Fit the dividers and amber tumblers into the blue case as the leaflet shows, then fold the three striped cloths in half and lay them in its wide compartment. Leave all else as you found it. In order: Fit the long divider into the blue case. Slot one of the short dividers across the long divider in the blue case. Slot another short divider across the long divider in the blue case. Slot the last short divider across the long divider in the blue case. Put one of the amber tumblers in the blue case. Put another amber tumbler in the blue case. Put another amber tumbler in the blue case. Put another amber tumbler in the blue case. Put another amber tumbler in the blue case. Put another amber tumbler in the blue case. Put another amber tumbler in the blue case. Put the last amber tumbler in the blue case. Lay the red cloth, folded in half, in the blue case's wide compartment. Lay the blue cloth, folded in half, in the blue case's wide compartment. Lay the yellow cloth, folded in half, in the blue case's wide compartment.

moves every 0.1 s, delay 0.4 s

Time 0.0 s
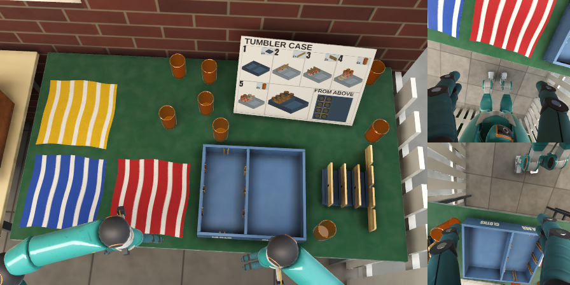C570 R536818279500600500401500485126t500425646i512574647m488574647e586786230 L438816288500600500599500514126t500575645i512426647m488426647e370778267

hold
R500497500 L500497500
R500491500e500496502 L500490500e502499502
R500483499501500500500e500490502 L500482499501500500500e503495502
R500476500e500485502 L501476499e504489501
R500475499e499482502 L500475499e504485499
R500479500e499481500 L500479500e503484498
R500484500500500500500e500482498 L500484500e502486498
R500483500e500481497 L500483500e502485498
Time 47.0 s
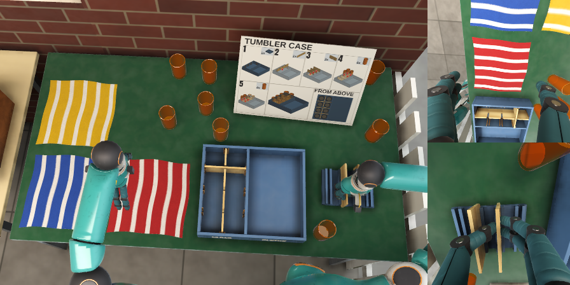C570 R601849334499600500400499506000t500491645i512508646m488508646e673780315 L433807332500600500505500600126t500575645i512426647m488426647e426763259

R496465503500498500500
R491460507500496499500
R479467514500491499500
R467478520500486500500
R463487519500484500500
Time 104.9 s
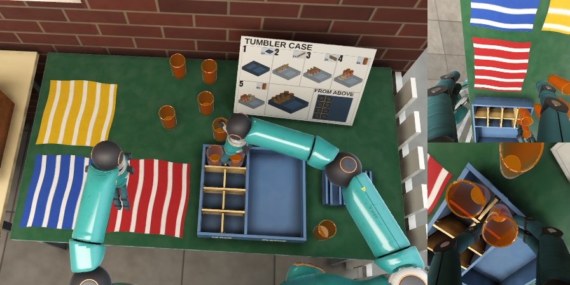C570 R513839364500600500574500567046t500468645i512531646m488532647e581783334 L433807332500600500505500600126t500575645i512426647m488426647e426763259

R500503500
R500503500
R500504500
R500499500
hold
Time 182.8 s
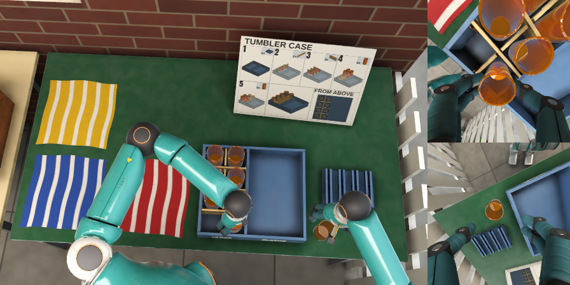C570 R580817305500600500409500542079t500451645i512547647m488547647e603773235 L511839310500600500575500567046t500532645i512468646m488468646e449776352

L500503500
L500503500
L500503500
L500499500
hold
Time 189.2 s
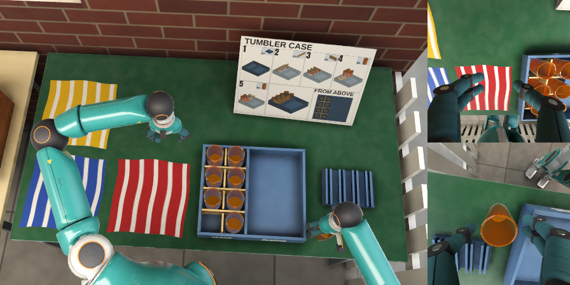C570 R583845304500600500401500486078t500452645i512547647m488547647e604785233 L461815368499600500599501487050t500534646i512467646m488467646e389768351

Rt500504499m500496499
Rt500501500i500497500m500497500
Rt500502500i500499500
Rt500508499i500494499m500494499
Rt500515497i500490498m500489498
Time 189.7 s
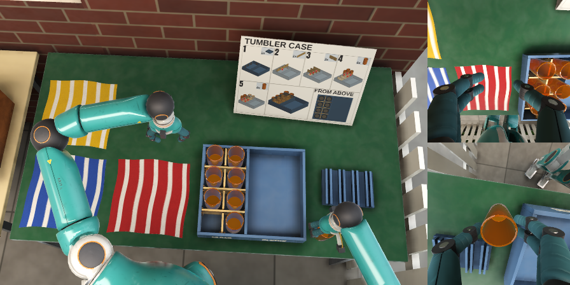C570 R583845304500600500401500486050t500466645i512533647m488532647e604785233 L461815368499600500599501487050t500534646i512467646m488467646e389768351

Rt500517495i500487497m500487497
hold
Rt500517496i500486497m500486497
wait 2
R500489500
R499476500
R496464501500498500500e500483501
R492457502500494500500e499482505
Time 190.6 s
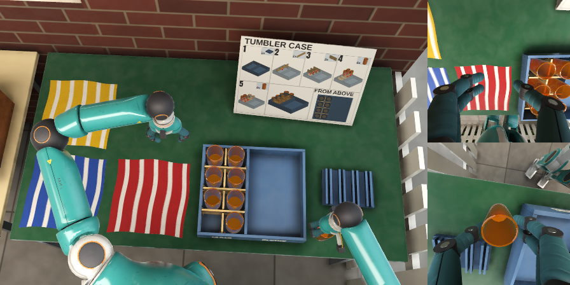C570 R583845304500600500401500486046t500468645i512531646m488531646e604785233 L461815368499600500599501487050t500534646i512467646m488467646e389768351

R486455504500490500500e497484512
R478458506500487500500
R468470506500488500500
R461481505499490500500
R456488504499492500500
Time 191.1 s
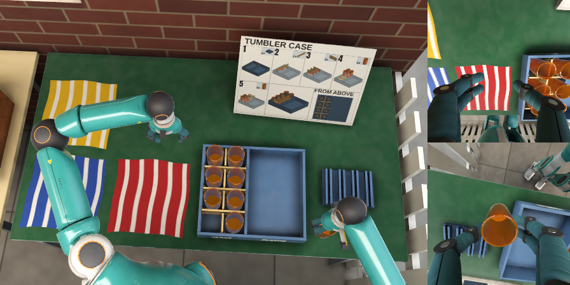C570 R578823306500600500403500475046t500468645i512531646m488531647e603777235 L461814368499600501599501487050t500534646i512467646m488467646e389768351

R454492504500494500500
R453494504500495500500e489495530
R453494504500495501500e487485528
R453494504500495501500e484486530
R453493504500495500500e481492534
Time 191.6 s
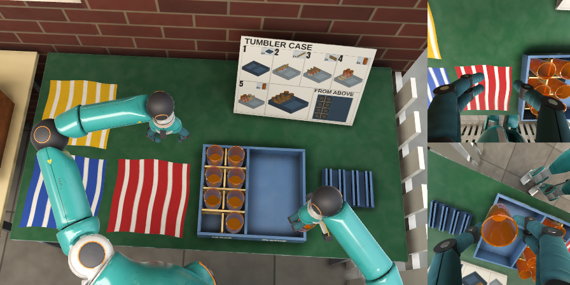C570 R558815308500600500408500461046t500468645i512531646m488531647e600775249 L461815368499600500599501487050t500534646i512467646m488467646e389768351

R453494504500494500500e479495535
R453495503500494501500
R453496502500494501500
R453497502500493500500
R453499501500492500500
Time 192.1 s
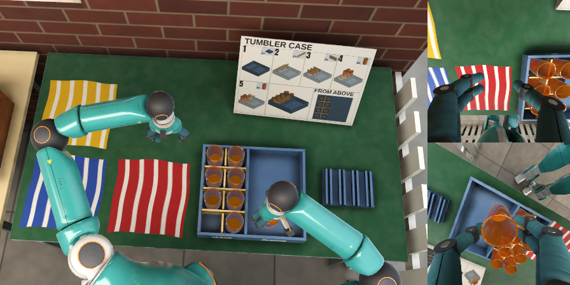C570 R532812310501600500413501451046t500468645i512531646m488531647e590770267 L461815368499600500599501487050t500534646i512467646m488467646e390768351

R453501501500491501500
R454504500500491501500
R459509500500493500500
R474520499500496500500e482507513
R490529499500498501500e497513504
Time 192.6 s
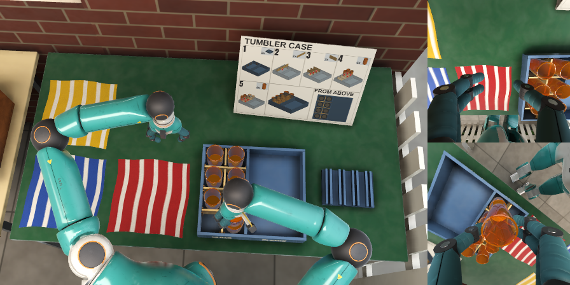C570 R505811311500600500421500439046t500468645i512531646m488531647e573768285 L461814368499600500599501487050t500534646i512467646m488467646e389768351

R499527500e502515501
R501519500
R501509501
R500502500
hold
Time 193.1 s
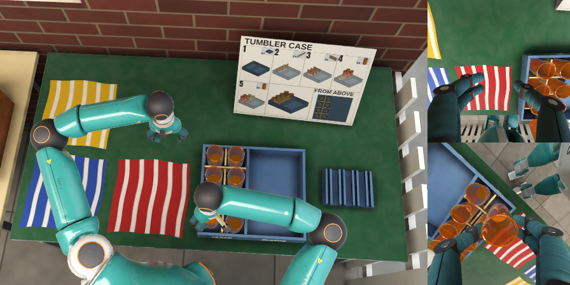C570 R493822311500600500425500434046t500468645i512531646m488531647e565773291 L461815368499600500599501487050t500534646i512467646m488467646e389768351

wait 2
R500501501
R500502501
R500502501
R501503501
R501504501
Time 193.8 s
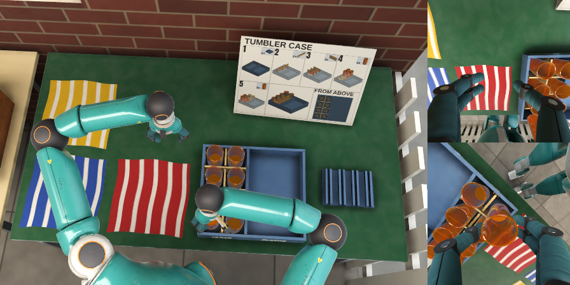C570 R494824311500600500425500434046t500468645i512531646m488531647e565775291 L461815368499600500599501487050t500534646i512467646m488467646e389768351

R500505500
R500505499
R500505499
R500505500
R500505500
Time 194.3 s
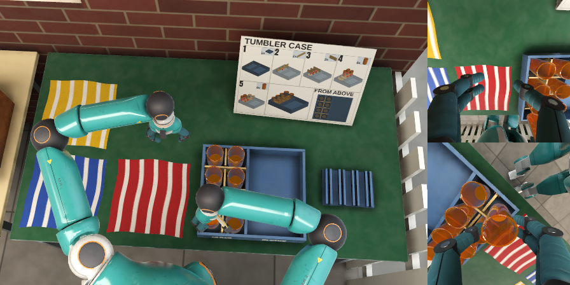C570 R494826312500600500425500434046t500468645i512531646m488531647e565776291 L461815368499600500599501487050t500534646i512467646m488467646e389768351

R500505500
R499505500
R499505500
R500505500
R500505500
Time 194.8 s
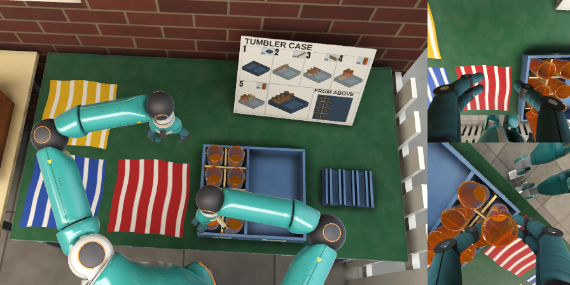C570 R494829311500600500425500434046t500468645i512531646m488531647e565778291 L461815368499600500599501487050t500534646i512467646m488467646e389768351

R500505500
R500505500
R500505500
R500505500
R500505500
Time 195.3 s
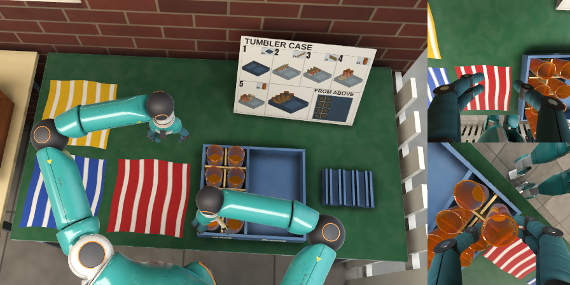C570 R494833311500600500425500434046t500468645i512531646m488531647e565780292 L461815368499600500599501487050t500534646i512467646m488467646e389768351

R500505500
R500506500
R500506500
R500505500
R500504500
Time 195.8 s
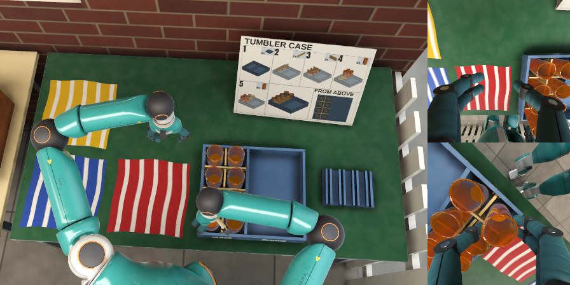C570 R494836312500600500425500434046t500468645i512531646m488531647e565782292 L461815368499600500599501487050t500534646i512467646m488467646e389768351

R500505500
R500505500
R500505500
R500505500
R500505500
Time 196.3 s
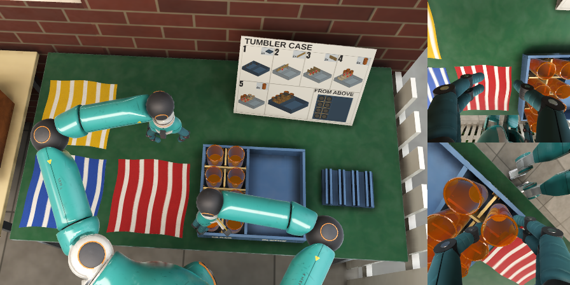C570 R494839312500600500425500434046t500468645i512531646m488531647e565784292 L461815368499600500599501487050t500534646i512467646m488467646e389768351

R500504500
R500504500
R500503500
R500500500
hold
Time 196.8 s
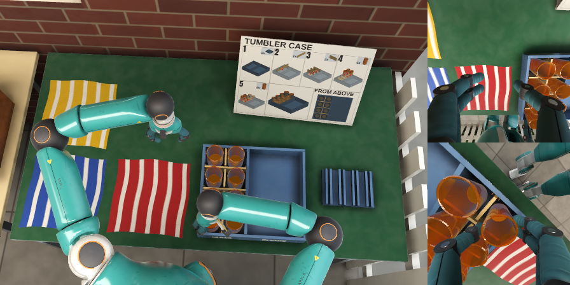C570 R494842312500600500425500434046t500468645i512531646m488531647e565785291 L461815368499600500599501487050t500534646i512467646m488467646e389768351

R500500500
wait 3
Rt500516496i500487498m500487497
Rt500508499i500494499m500494499
Rt500499500i500501500m500501500
Rt500498500i500502500m500502500
Rt500497500i500503500m500503500
Rt500497500i500504500m500504500
Rt500493500i500507500m500507500
hold
Ri500504500
hold
hold
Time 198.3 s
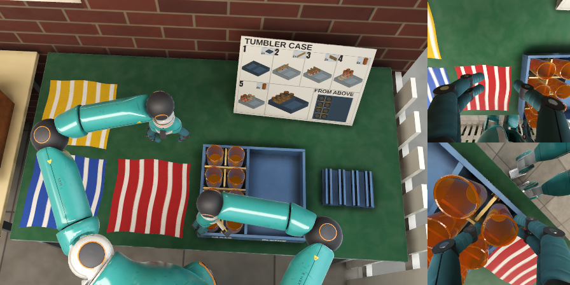C570 R494842312500600500425500434053t500464646i512535646m488534647e565786292 L461815368499600500599501487050t500534646i512467646m488467646e389768351

hold
R500489500 L507501499
R501476500 L516502497
R502466501500502500500 L524503496
R503464501500506500500 L528505495
R505475503500511500500 L531505495
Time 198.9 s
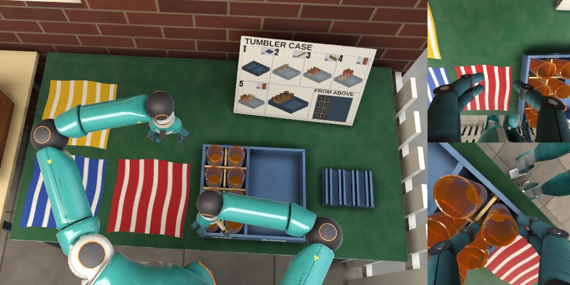C570 R494841312500600500425500434063t500459645i512540646m488539647e565785292 L462815368500600500599501487050t500534646i512467646m488467646e390768351

R508489504500515500500t500504500i500496500m500496500 L531504495
R509496505500517500500t500505500i500495500m500495500 L531504495
R509497505500517500500t500505500m500495500 L531505495
R508497505500518500500t500501500i500499500m500499500 L531505495
R508496504500518500500t500505500i500496500m500496500 L531505495
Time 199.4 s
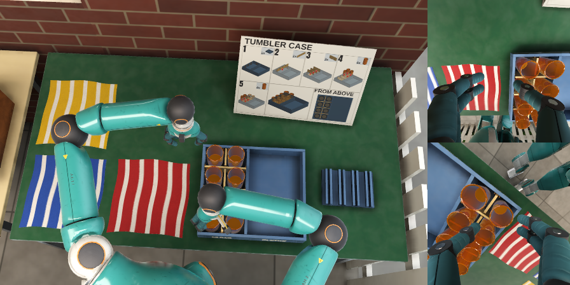C570 R496826313500600500416500446063t500459645i512539646m488539647e567776290 L477817366499600500599501487050t500534646i512467646m488467646e405771356

R508496504500517500500t500502500i500497500m500498500 L531504495
R509497505500517500500t500506499i500496499m500496499 L531504495
R509496505500517500500t500501500i500499500m500499500 L531505495
R508496505500517500500t500499500 L530505495
R507497504500515500500t500498500 L527504496
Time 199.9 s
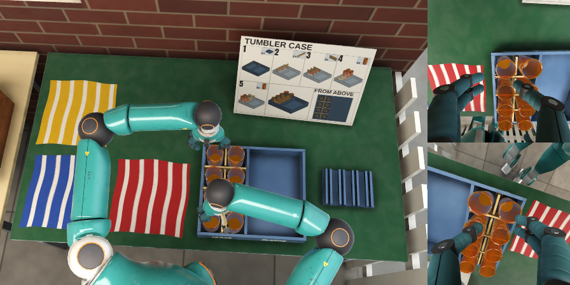C570 R501824315500600500403500476051t500466646i512534647m488534647e570775288 L494819363499600500599501487050t500534646i512467646m488467646e421773357

R507498503500513500500t500499500e504494496 L523503496500500499500
R505498503500510500500 L518503497
R503498502500507500500 L512502498
L506501499
R501500500500501500500
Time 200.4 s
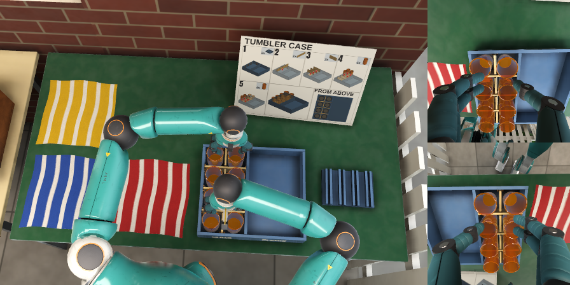C570 R505823317500600500400499506050t500466645i512533646m488533647e573773286 L510822361499600500599501487050t500534646i512467646m488467646e436774356

hold
hold
hold
B498503501
B495508501
B492513502
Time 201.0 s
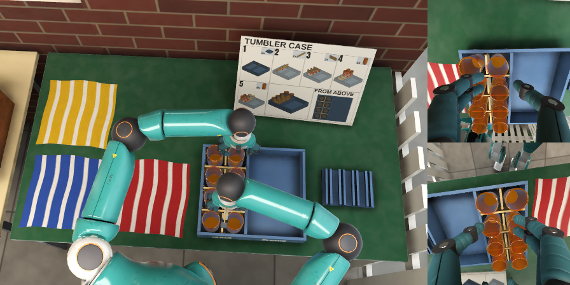C570 R506822318499600500401499513050t500466645i512533646m488533647e573772286 L513822360500600500599500487050t500534646i512467646m488467646e439774355

B488518503
B485523505
B482527505
B480531506
B479533506
B478534507
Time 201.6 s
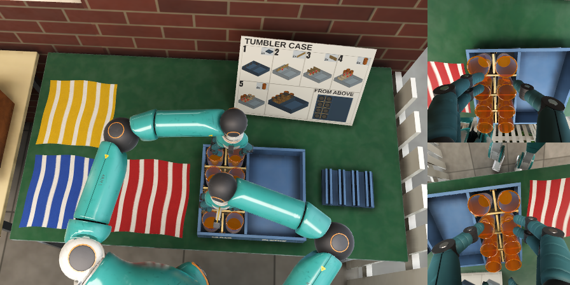C570 R498822318499600500401499512050t500466645i512533646m488533647e563772286 L505822360500600500599500488050t500534646i512467646m488467646e429774354

B477535507
B477536507
B477535506
B478533506
B480531506
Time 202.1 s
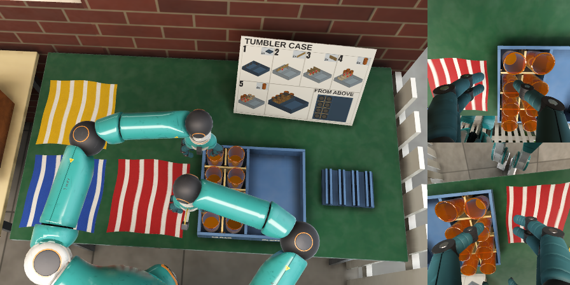C570 R475822316499600500400499510050t500466645i512533646m488533647e540772286 L480822359500600500600500491050t500534646i512467646m488467646e404774351

B483528505
B485524504
B487519504
B490514503
B494509502
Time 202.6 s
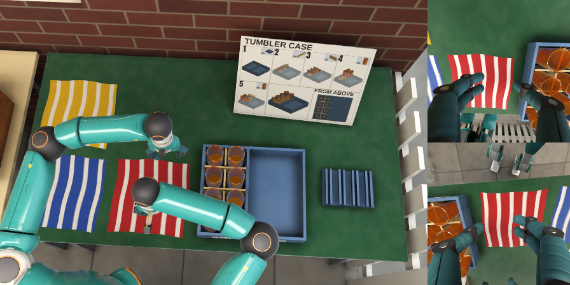C570 R451822314499600500400499507050t500466645i512533646m488533647e518772286 L456822357500600500600500493050t500534646i512467646m488467646e380774347

hold
hold
hold
hold
hold
